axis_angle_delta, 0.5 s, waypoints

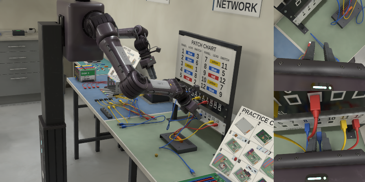R 590 -280 159, 67 0 -74, 1 -100 0, 13. L 488 45 287, 28 -32 -90, -76 -64 -1, 23. Base. Camera -369 -1571 805, 40 86 -31, 91 -41 4

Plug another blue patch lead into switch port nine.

right position: 0.4 0.0 0.0; gripper: 0.0
left position: 0.0 0.0 0.0
base: 0.0 0.0 0.0
